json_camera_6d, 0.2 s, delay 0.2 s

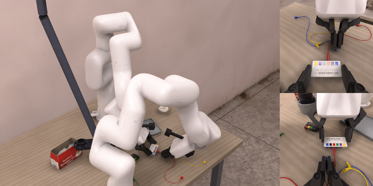R 125 278 1749, -71 43 55, 30 -52 80, 5. L 48 255 1798, 68 70 20, -30 52 -80, 69. Camera 1215, -1 -84 -54
{"right": {"position": [0.125, 0.278, 1.749], "rotation": [-0.634, -0.735, -0.242, 0.301, -0.523, 0.798], "gripper": 0.005}, "left": {"position": [0.048, 0.255, 1.798], "rotation": [0.669, -0.484, -0.564, -0.297, 0.521, -0.800], "gripper": 0.069}}

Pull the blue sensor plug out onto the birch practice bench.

{"right": {"position": [0.128, 0.283, 1.749], "rotation": [-0.632, -0.735, -0.244, 0.299, -0.522, 0.799], "gripper": 0.020}, "left": {"position": [0.048, 0.254, 1.797], "rotation": [0.668, -0.485, -0.564, -0.297, 0.521, -0.800], "gripper": 0.060}}
